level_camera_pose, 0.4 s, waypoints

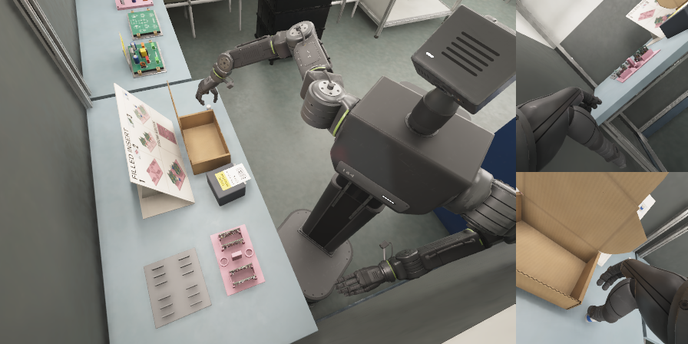R -151 859 841, 4 100 -1, -98 4 -20, 36, tips 12 15 104, 20 63 105, 5 63 105, -8 34 56, -17 32 50. L 352 935 148, -45 88 -11, 84 47 28, 81, tips 13 10 103, 18 -89 104, 3 -90 105, -11 -90 102, -24 -88 86. Base. Camera 1839, 6 86 51, 100 -7 0
R462715460504600499402504480036t500500500i500500500m500500500r500500500l500500500 L588734287455588489584547528081t500500500i500500500m500500500r500500500l500500500 B500500500

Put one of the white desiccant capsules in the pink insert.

R460728473500600500401500490036t500501500r500499500l499500500 L588734287454588489584547528081
